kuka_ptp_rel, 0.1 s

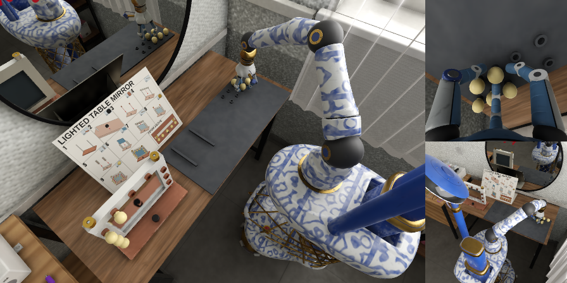R joints 45 52 28 82 -27 53 -33, 546 -248 41, 0 0 -100, 92 40 0, 40, tips 0 -28 147, 24 14 147, -24 14 146. Torso joints 469. Base. Camera 171 507 905, 30 -41 -86, -80 -60 0

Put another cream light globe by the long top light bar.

GRIP(30.9)
SET_thumb({thumb_x 0.0, thumb_y 2.0, thumb_z 0.0})
SET_index({index_x -5.0, index_y -3.0, index_z 0.0})
SET_middle({middle_x 2.0, middle_y -1.0, middle_z 0.0})
